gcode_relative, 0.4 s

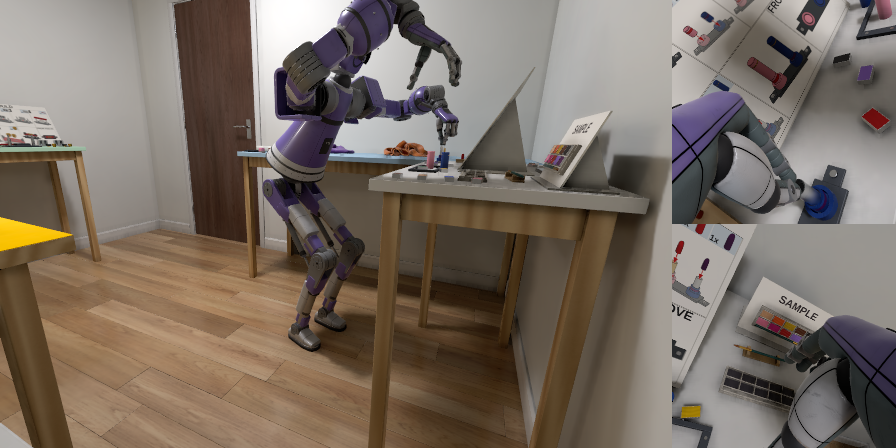R 562 -204 1076, 0 0 -100, 100 0 0, 96, tips 15 -12 123, 21 106 124, 4 106 125, -13 107 122. L 433 275 934, 0 0 -100, -88 47 0, 0, tips 15 -38 125, 17 -52 126, 6 -43 74, -10 -40 66. Base. Camera 910 -1029 929, -60 76 -26, 78 62 2

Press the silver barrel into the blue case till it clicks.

T2 G91 G1 X-1.5 Y0.3 Z-15.5 A-0.2 B0.4 C0.0 S0.4
T2 M100 (thumb) 0.6 -5.5 -1.5
T2 M100 (index) 0.6 6.6 -1.3
T2 M100 (middle) 0.0 0.0 -3.1
T2 M100 (ring) 0.0 0.0 -3.1
